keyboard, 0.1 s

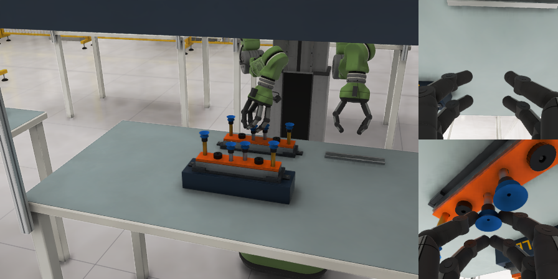R 131 628 1454, -35 91 -24, 56 0 -83, 23, tips 18 -19 146, 18 20 147, -18 8 145, -18 -5 146. L 439 578 1291, -14 91 -40, 95 0 -32, 40, tips 19 28 147, 18 -28 146, -18 -28 146, -18 28 146. Base. Camera 726, -1 42 91, 100 3 0

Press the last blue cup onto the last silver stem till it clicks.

R> thumb 0 -2 0
